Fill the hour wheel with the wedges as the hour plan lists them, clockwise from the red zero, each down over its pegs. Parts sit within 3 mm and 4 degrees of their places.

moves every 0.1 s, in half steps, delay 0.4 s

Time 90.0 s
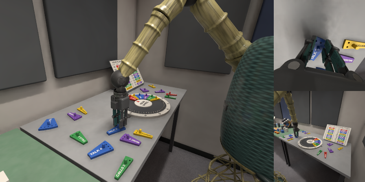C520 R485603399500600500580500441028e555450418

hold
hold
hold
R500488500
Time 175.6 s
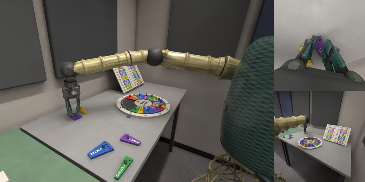C520 R417600418499600500405499470028e530524457

hold
hold
hold
hold
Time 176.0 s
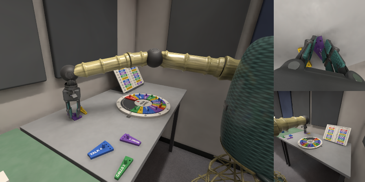C520 R417603418499600500405499470028e530525457

hold
R501488498
R503472499
R503446502500502500500e505476508
R507428504500506500500e507466511
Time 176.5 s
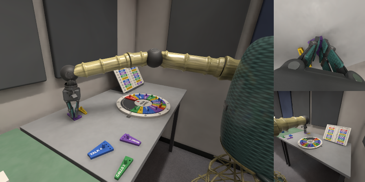C520 R417603418499600500405499470010e530525457

R528440512501518498500e519458534
R552462521501534498500
R580482533498552499500
R600494543498566499500
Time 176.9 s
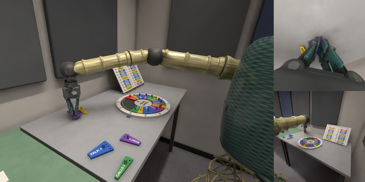C520 R417597418499600500404499471010e530522458

R613498545499574497500e569448603
R617498546499576497500e573450596
R618500548499578497500e576452588
R618498548499578497500e577450578
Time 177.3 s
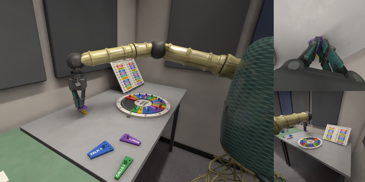C520 R425588421499600501401499489010e537511471

R618500548499578497500e580450570
R617498546499576497500e583452565
R615500545499576497500e581458559
R609500543499572497500e581462552
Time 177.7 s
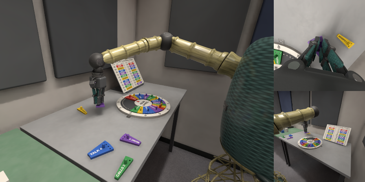C520 R452587432499600501413498549010e553499492

R588506536499558497500e565474540
R565514527500544496500e543484525
R538526515500526496500e518498513
R515536506501512498500e500512507
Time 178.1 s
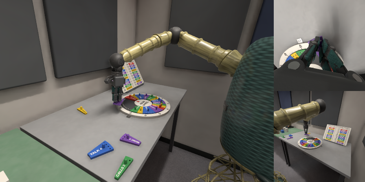C520 R478587443499600501455499589010e572488507

R503532502
R500520500
R501506498
hold
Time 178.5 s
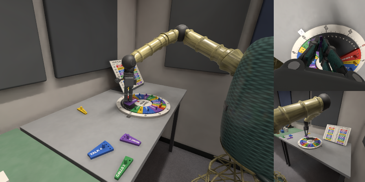C520 R493590449501600501486499599010e582485513

hold
hold
R498502499
R496506500500498500500
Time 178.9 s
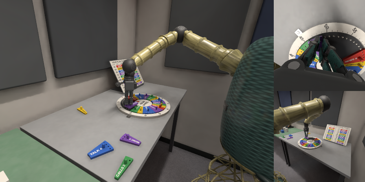C520 R493595449501600501488499599010e581487513

R497508501
R499508502500498500500
R500506500
R500506500
R501506498
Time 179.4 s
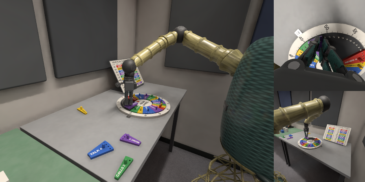C520 R493596449501600501487499599010e580487513

R502508497
R502508497
R501508498
R500508500
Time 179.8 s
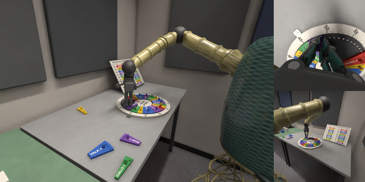C520 R492597450501600501486499599010e580488513

R500508500
hold
hold
R501500498500502500510
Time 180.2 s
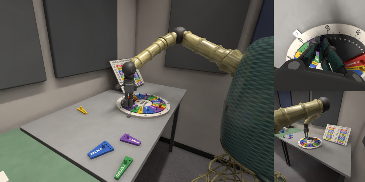C520 R493599449501600501486499599010e579488513

R501500498500502500508
R500500500500500500500
hold
R500498500
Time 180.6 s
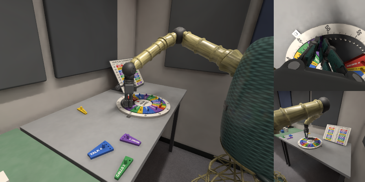C520 R493600449501600501487499599010e579489513

R501492498
R501482498
R499464497
R496450491500504500509e511480497
R492456470500518500500e494478483
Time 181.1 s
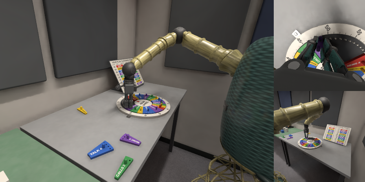C520 R493600449501600501487499599019e579489513

R486474445500530500500e474476466
R477490417500546500500e450474443
R472496393500558500500e435474425
R469498382500564500500e432472411
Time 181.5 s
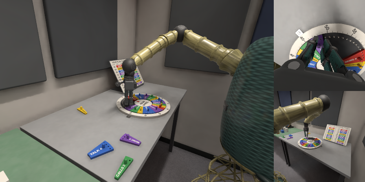C520 R493595449501600501487499599019e581485512

R469498380500568500500e434472403
R469500380500568500500e436474400
R468500381500568500500e442476397
R469500380499568502500e447478392
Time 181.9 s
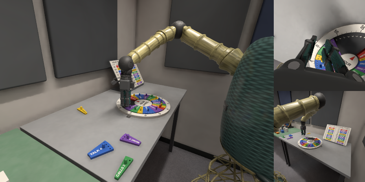C520 R489590435501600501516499599028e571479501

R470500381499568502500e454480389
R469500382499568502500e457482384
R470508385499566502500e461490384
R474520399499558502500e464502395
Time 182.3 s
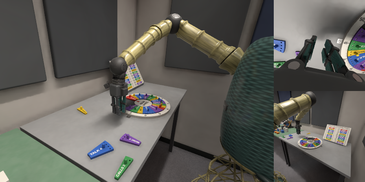C520 R481590405501600501567499574028e557474478

R479526418499546502500e471510416
R487522451499528502500e482508448
R494514478498514499500e492506474
R497504494e498502492
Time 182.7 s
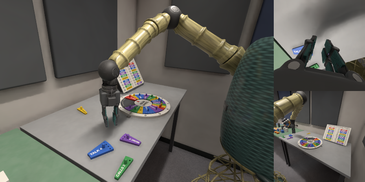C520 R476590382500600501593500538028e547470452

hold
R500500500499500502500
hold
hold
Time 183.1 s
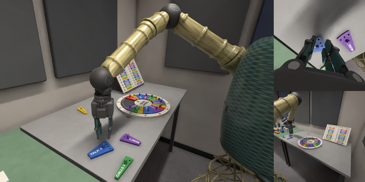C520 R471595367500600500600500508028e542472439

R501506494500498500500
R502514489
R503524488502498501500
R501530491e487518490
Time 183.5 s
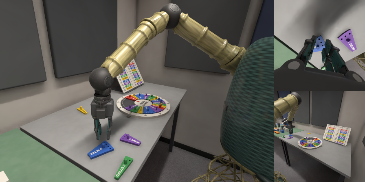C520 R471596367500600500600500508028e542472439

R501528494500498500500
R501520498
R500510500
hold
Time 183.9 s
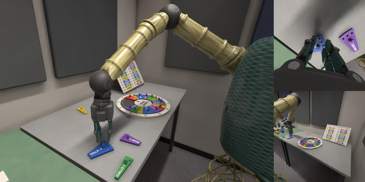C520 R472599365500600500600500509028e541473436

hold
R502500501500500500472
hold
hold
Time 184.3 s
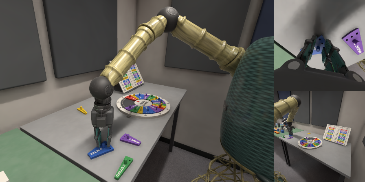C520 R472603364500600500600500510028e539476436

hold
hold
hold
R500488500
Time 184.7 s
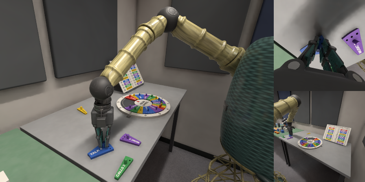C520 R472603364500600500600500510011e539476436

R500472500
R501448503500498500500
R501430505500494500500e521470519
R504440521500480500500e519482539
R507464543500464500500e516494556
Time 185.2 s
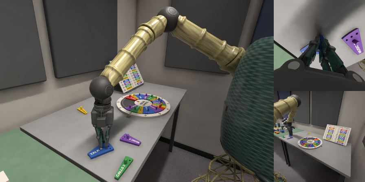C520 R472603364500600500600500510010e539476436

R509484563498446499500e514508578
R513496580500430500500e517520593
R516500591500422500500e521526603
R518500592500420500500e525528603
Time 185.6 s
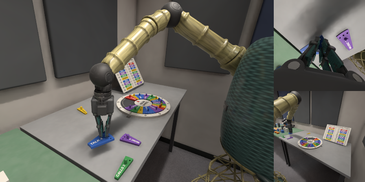C520 R472591365499600500599501514010e544470441

R517500593500418500500e530530599
R518502592500418500500e533532594
R516498591500418500500e535532590
R516498591500418500500e537534587
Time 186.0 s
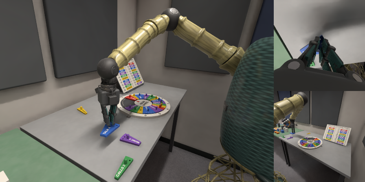C520 R474588380499600500583501556010e548473460

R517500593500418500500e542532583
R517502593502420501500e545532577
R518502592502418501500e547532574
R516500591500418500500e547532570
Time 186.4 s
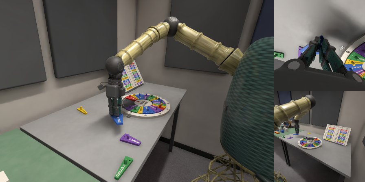C520 R479588403500600499528501596010e555480482

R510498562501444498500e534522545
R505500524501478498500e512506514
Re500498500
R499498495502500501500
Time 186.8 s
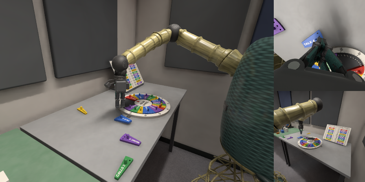C520 R482588424500600500467500594000e566487500

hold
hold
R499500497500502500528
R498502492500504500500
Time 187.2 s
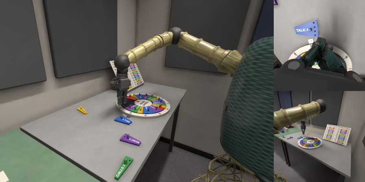C520 R484588432501600499444501583000e570490506

R495506481500512500500
R490508469503520499500
R486510457503526499500e467494465
R485514450502530501500e465498461
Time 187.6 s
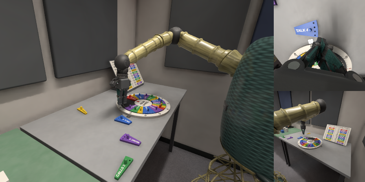C520 R484588432500600500445500583001e570490506

R487524455502528501500e467500462
R491528464502524501500e472504469
R494524475502516501500
R497516489
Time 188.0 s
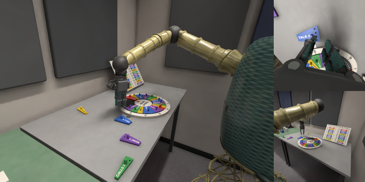C520 R482590427500600501454499589028e565488500

R500506496500502500500
hold
hold
hold
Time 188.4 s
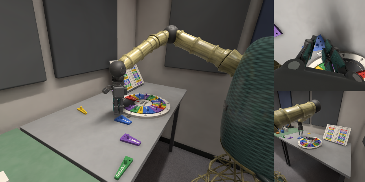C520 R479595418500600502473498596028e559489493

R505506503498500499500
R510514506496500500500
R511522504
R510526503
R504524500e497516505
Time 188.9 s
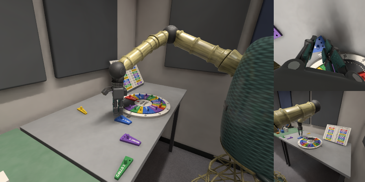C520 R479596417500600502474498596028e558489493

R501520498
R500510500
R500502500
R500500500500500500472
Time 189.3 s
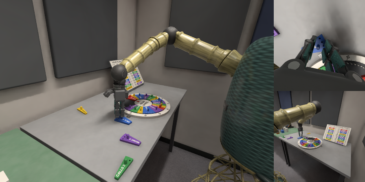C520 R481600418500600500474500597028e559491495

hold
hold
hold
hold
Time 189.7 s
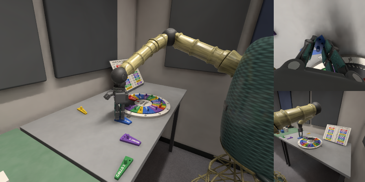C520 R481603418500600500474500597028e558493495

hold
R501488498
R501472498
R501446503e517476507
R500428507500496500500e525472512
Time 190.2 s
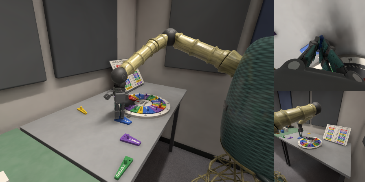C520 R481603418500600500474500597010e558493495

R504440521498482499500
R507466539500468500500
R509484559500452500500
R512496574500440500500e541526557
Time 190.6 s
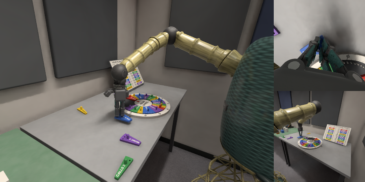C520 R482597418500600500474500597010e560490496

R514500583500434500500e547532562
R515502585500432500500e550528557
R514500583500432500500e550522550
R514502578500436500500e547522546
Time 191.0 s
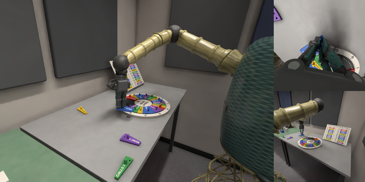C520 R483588427500600500452500588010e567488502

R511506564502448501500e537520536
R509514547502462501500e524518523
R505524524500476500500e511518513
R502532508500490500500e499518506
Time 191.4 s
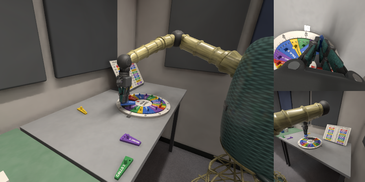C520 R486588443500600500419500558010e578494515

R501528503e495514501
R500516500
R499506497
hold
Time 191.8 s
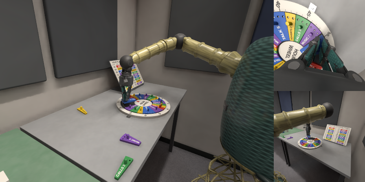C520 R488590456500600500404500526010e584499521

hold
hold
hold
R499502502500496500500
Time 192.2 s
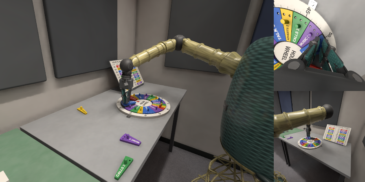C520 R488596456500600500403500524010e583501521

R498504503
R499508502500498500500
R498510499
R499510497
R502508497
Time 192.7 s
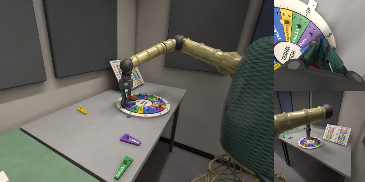C520 R488596456500600500403500523010e583501521

R502508497
R501508498500502500500
R500508500
R500506500
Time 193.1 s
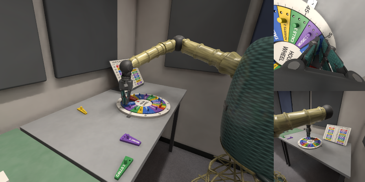C520 R487598457500600500403500522010e582502521

hold
hold
R501500498500500500510
R501500498500500500508
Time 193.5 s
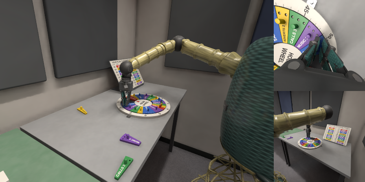C520 R488600456500600500403500523010e582502521

hold
hold
hold
R500492500
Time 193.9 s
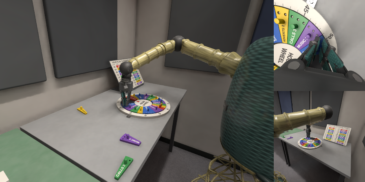C520 R488600456500600500403500523012e581502520

R500482500
R499464497500502500500
R501452491500506500509e508478498
R503458472500518500500e497476489
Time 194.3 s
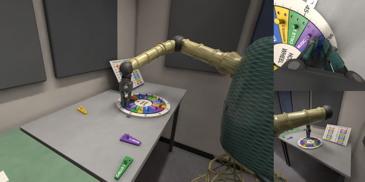C520 R488600456500600500403500523019e581502520

R503474451500532500500e483480481
R502488425500550500500e468476467
R504496407500566500500e457470454
R508498396500572500500e451468446
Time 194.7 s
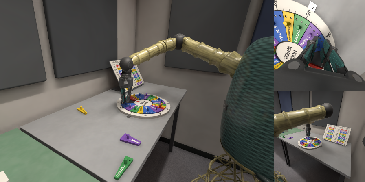C520 R488592455500600500404500527022e583499520

R507498393500574500500e449466440
R507498393500574500500e449462433
R507500393498576499500e450468431
R507500393498576499500e450468427
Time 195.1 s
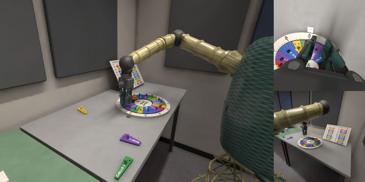C520 R489590438500600500423500563028e577493513

R506498395498574499500e454464420
R507498393498576499500e456462414
R507500393500576500500e458466410
R505498392500576500500e461464405
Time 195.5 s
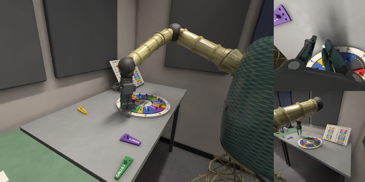C520 R491590417499600500462499593028e566485499

R507500393498574499500e465466401
R506498395498574499500e472464398
R509500394500576500500e474468394
R506502395500574500500e479470390
